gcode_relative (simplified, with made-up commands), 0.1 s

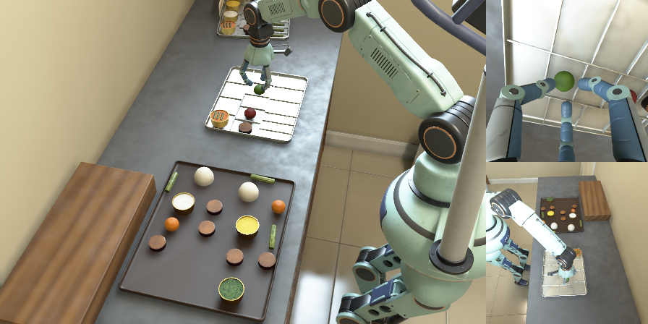R 568 -276 45, 0 0 -100, 7 100 0, 38, tips 0 -27 147, 24 13 146, -24 13 146. Base. Camera 55 933 1067, 29 -62 -73, -91 -42 -1

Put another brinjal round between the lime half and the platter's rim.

G91 G1 X-0.1 Y21.2 Z5.8 A0.0 B0.0 C-1.9 S57.0
